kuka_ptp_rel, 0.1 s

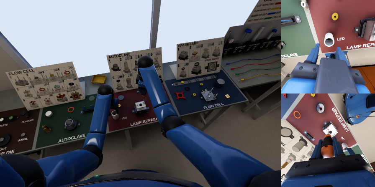R joints -24 36 74 0 -110 -55, 589 9 240, 0 0 -100, -98 19 -1, 32. L joints -1 11 90 0 -101 -3, 506 211 112, 0 0 -100, -5 -100 0, 56. Torso joints 845. Base. Camera 101 4 910, 57 3 -82, 6 -100 0

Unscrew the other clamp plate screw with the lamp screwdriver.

R: PTP_REL {A1 0.00, A2 0.06, A3 -0.10, A4 -0.01, A5 -0.18, A6 -12.90}
R: GRIP(0.2)
